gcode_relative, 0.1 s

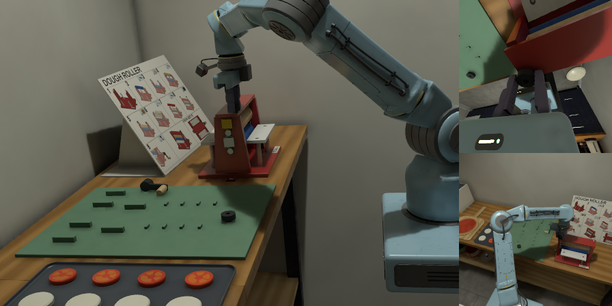R 519 -128 181, 0 0 -100, -13 -99 0, 28. Base. Camera 189 1203 469, 25 -93 -29, -97 -23 -11

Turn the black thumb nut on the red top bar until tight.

G91 G1 X0.0 Y0.0 Z0.0 A0.0 B0.0 C0.0 S19.9
